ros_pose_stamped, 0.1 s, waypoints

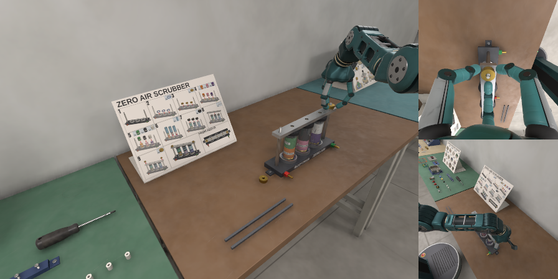R 505 -347 972, 0 0 -100, -87 49 0, 35, tips 0 -26 152, 22 13 152, -23 13 152. Base. Camera 109 435 1336, 72 -44 -53, -56 -82 -8
pose: {position: {x: 0.5054, y: -0.3472, z: 0.9719}, orientation: {x: -0.504, y: 0.864, z: -0.001, w: 0.002}}
gripper: {position: 0.0350}
thumb: {thumb_x: 0.0000, thumb_y: -0.0256, thumb_z: 0.1523}
index: {index_x: 0.0222, index_y: 0.0128, index_z: 0.1521}
middle: {middle_x: -0.0227, middle_y: 0.0131, middle_z: 0.1518}
base: {forward: 0.0000, left: 0.0000, turn_left: 0.000}

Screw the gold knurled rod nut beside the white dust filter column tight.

pose: {position: {x: 0.5053, y: -0.3474, z: 0.9714}, orientation: {x: -0.514, y: 0.858, z: 0.000, w: 0.002}}
gripper: {position: 0.0353}
thumb: {thumb_x: 0.0000, thumb_y: -0.0257, thumb_z: 0.1526}
index: {index_x: 0.0229, index_y: 0.0131, index_z: 0.1523}
middle: {middle_x: -0.0229, middle_y: 0.0134, middle_z: 0.1517}
base: {forward: 0.0001, left: 0.0000, turn_left: 0.000}
